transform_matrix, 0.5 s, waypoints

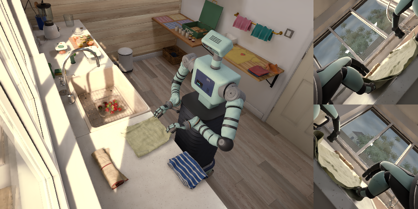R 393 -85 954, 73 11 -67, 66 11 74, 31, tips 13 18 105, 18 61 105, 3 61 105. L 395 83 955, 73 -14 -67, -66 12 -74, 31, tips 12 -17 104, 18 -61 105, 3 -61 105. Base. Camera 1006 820 2063, -41 -62 -67, -86 51 6
right matrix: -0.157 0.660 0.735 0.393 0.988 0.109 0.113 -0.085 -0.006 0.743 -0.669 0.954; gripper: 0.031; thumb: 0.013 0.018 0.105; index: 0.018 0.061 0.105; middle: 0.003 0.061 0.105
left matrix: -0.187 -0.658 0.729 0.395 -0.982 0.125 -0.139 0.083 0.000 -0.742 -0.670 0.955; gripper: 0.031; thumb: 0.012 -0.017 0.104; index: 0.018 -0.061 0.105; middle: 0.003 -0.061 0.105
base: 0.000 0.000 0.000

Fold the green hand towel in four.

right matrix: -0.192 0.712 0.675 0.371 0.981 0.145 0.126 -0.101 -0.008 0.687 -0.727 0.964; gripper: 0.027; thumb: 0.012 0.018 0.105
left matrix: -0.160 -0.718 0.677 0.371 -0.987 0.113 -0.114 0.076 0.005 -0.687 -0.727 0.964; gripper: 0.028; thumb: 0.013 -0.018 0.104; index: 0.018 -0.062 0.105; middle: 0.003 -0.060 0.105
